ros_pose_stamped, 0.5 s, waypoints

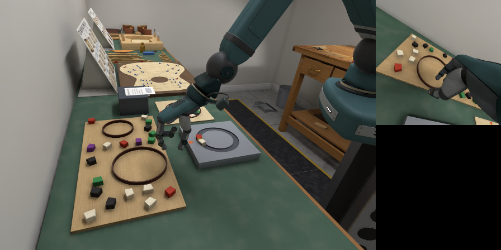R 544 309 73, -4 11 -99, 93 37 0, 16, tips 15 25 125, 15 69 125, 6 44 74. Base. Camera 376 767 429, 23 -83 -51, -95 -31 6
pose: {position: {x: 0.5440, y: 0.3091, z: 0.0735}, orientation: {x: -0.562, y: -0.825, z: -0.034, w: 0.049}}
gripper: {position: 0.0158}
thumb: {thumb_x: 0.0149, thumb_y: 0.0252, thumb_z: 0.1246}
index: {index_x: 0.0151, index_y: 0.0685, index_z: 0.1254}
middle: {middle_x: 0.0063, middle_y: 0.0435, middle_z: 0.0741}
base: {forward: 0.0000, left: 0.0000, turn_left: 0.000}

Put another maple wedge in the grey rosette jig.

pose: {position: {x: 0.5827, y: 0.4373, z: 0.0599}, orientation: {x: -0.554, y: -0.826, z: -0.059, w: 0.086}}
gripper: {position: 0.0155}
thumb: {thumb_x: 0.0150, thumb_y: 0.0250, thumb_z: 0.1246}
index: {index_x: 0.0150, index_y: 0.0687, index_z: 0.1253}
middle: {middle_x: 0.0062, middle_y: 0.0437, middle_z: 0.0743}
